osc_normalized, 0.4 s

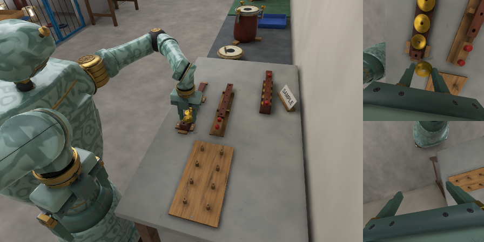R 410 -182 272, 0 0 -100, 0 100 0, 110. L 427 325 88, 1 0 -100, 100 6 1, 43. Base. Camera 706 -316 713, -32 66 -68, 92 37 -7

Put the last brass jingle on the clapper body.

[0.000, 0.000, 0.000, 0.000, 0.000, 0.000, -1.00, -0.161, 0.274, -0.133, 0.000, 0.000, 0.000, 0.40, 0.000, 0.000, 0.000]
